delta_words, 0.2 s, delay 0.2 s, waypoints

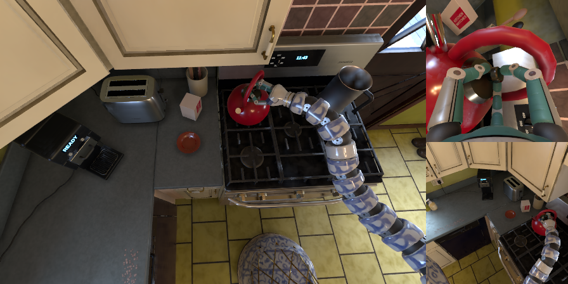R 183 653 531, -79 27 56, 39 -49 78, 25, tips 0 -23 146, 13 7 143, -20 13 146. Camera 1775, 1 92 38, 100 -1 0

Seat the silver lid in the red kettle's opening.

R down 1 tipnear 1 tipright 1 open 3t500498500i502501500m498501500
